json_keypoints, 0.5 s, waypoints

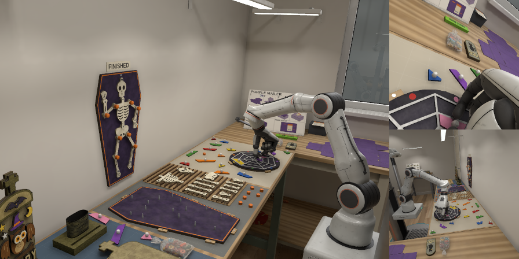R 584 -341 11, 1 2 -100, -27 -96 -2, 6, tips 24 47 154, 25 86 156, 9 64 90, -15 61 80, -32 60 73. Base. Camera -26 1282 641, 52 -81 -28, -83 -56 5
{"arm": {"points": [582.8, -343.4, 131.4, 587.9, -328.4, 11.8, 580.8, -353.8, 11.2], "thumb": [24.0, 47.3, 153.5], "index": [25.1, 86.5, 155.8], "middle": [9.4, 63.7, 89.5], "ring": [-14.7, 60.9, 79.7], "little": [-31.6, 59.5, 72.6]}, "base": [0.0, 0.0, 0.000]}

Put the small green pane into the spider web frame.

{"arm": {"points": [581.1, -345.8, 158.7, 586.5, -330.6, 39.1, 579.0, -356.5, 38.5], "thumb": [24.0, 46.6, 154.5], "index": [25.1, 87.7, 156.8], "middle": [9.2, 60.5, 104.0], "ring": [-14.8, 59.7, 90.4], "little": [-30.4, 57.0, 80.6]}}
